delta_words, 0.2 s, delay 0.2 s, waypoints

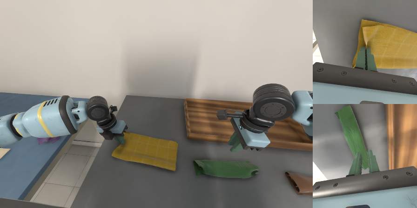R 276 393 218, -1 100 0, 11 0 99, 16. L -160 491 294, 23 97 -6, 95 -24 -21, 2. Base. Head 7 41. Camera 514, 0 66 75, 100 0 0

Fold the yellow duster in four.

R right 0 L right 0 open 14 B500500500
